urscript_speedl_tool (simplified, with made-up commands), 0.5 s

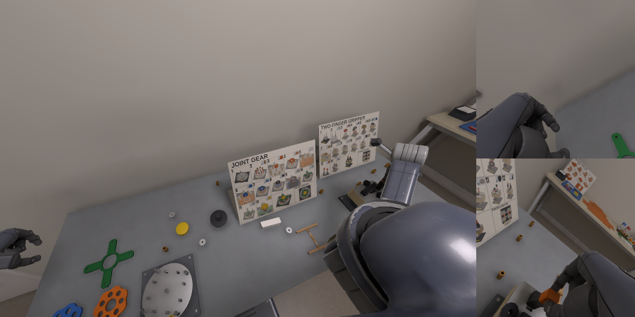R 614 527 392, 7 100 2, 93 -7 37, 2, tips 16 35 124, 16 60 125, 7 45 63, -10 43 56, -22 41 51. L -541 474 119, -9 99 15, 50 17 -85, 14, tips 15 -26 124, 15 -68 125, 7 -43 74, -10 -40 66, -22 -39 59. Base. Head -20 46. Camera 727, 0 72 70, 100 0 0

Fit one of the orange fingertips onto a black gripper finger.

right: speedl(in_tool([0.000, -0.001, 0.006, 0.00, 0.00, 0.00]), a=5)
right: rq_move(248)
right: set_thumb([-0.002, -0.027, 0.008])
right: set_index([-0.003, 0.029, 0.008])
right: set_middle([0.000, 0.000, 0.000])
right: set_ring([0.000, 0.000, 0.000])
right: set_little([0.000, 0.000, 0.000])
left: speedl(in_tool([0.000, 0.000, 0.000, 0.00, 0.00, 0.00]), a=5)
left: rq_move(217)
left: set_thumb([0.000, 0.000, 0.000])
left: set_index([0.000, 0.000, 0.000])
left: set_middle([0.000, 0.000, 0.000])
left: set_ring([0.000, 0.000, 0.000])
left: set_little([0.000, 0.000, 0.000])
set_base([0.000, 0.000, 0.000])
set_head([0.00, 0.00])
